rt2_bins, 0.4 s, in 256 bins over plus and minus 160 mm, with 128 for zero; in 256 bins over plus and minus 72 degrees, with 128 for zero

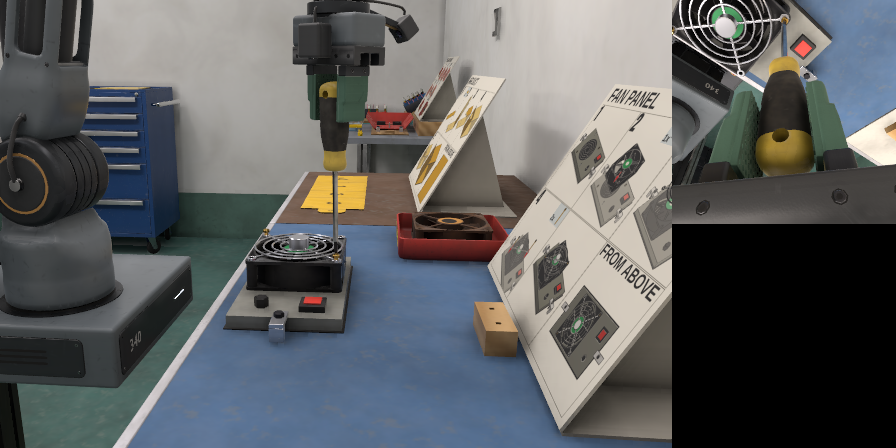R 443 -47 237, -1 0 -100, 79 -62 0, 31. Base. Camera 503 -768 288, -8 97 -25, 100 9 1

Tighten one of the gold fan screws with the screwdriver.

0 128 128 124 128 128 128 196 128 128 128
